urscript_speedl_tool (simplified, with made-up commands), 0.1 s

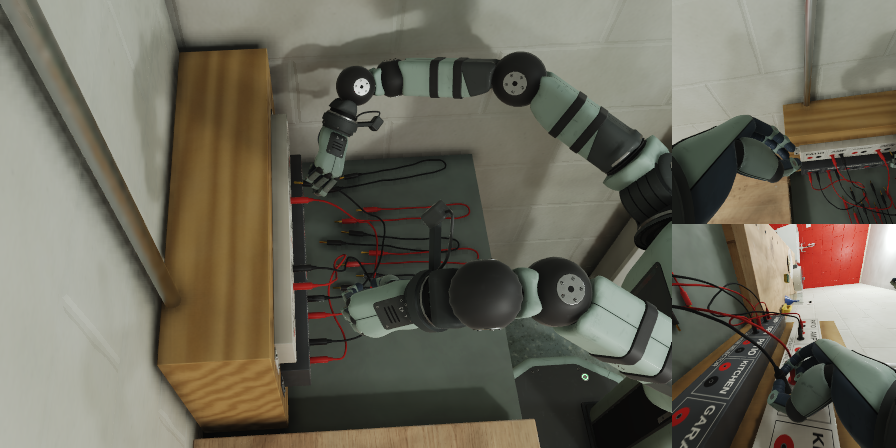R -51 1096 711, -55 81 -18, 7 -17 -98, 2, tips 14 29 90, 15 48 92, 5 38 52, -9 36 47. L 34 776 357, -8 79 60, 90 -20 39, 9, tips 13 -29 105, 18 -50 105, 3 -50 105, -10 -51 102. Base. Camera 1363, -1 87 50, 100 1 0

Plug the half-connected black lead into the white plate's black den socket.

right: speedl(in_tool([0.000, 0.000, 0.000, 0.00, 0.00, 0.00]), a=5)
right: rq_move(255)
right: set_thumb([0.000, 0.000, 0.000])
right: set_index([0.000, 0.000, 0.000])
right: set_middle([0.000, 0.000, 0.000])
right: set_ring([0.000, 0.000, 0.000])
left: speedl(in_tool([0.000, 0.000, 0.000, 0.00, 0.00, 0.00]), a=5)
left: rq_move(227)
left: set_thumb([0.000, 0.000, 0.000])
left: set_index([0.000, 0.000, 0.000])
left: set_middle([0.000, 0.000, 0.000])
left: set_ring([0.000, 0.000, 0.000])
set_base([0.000, 0.000, 0.00])
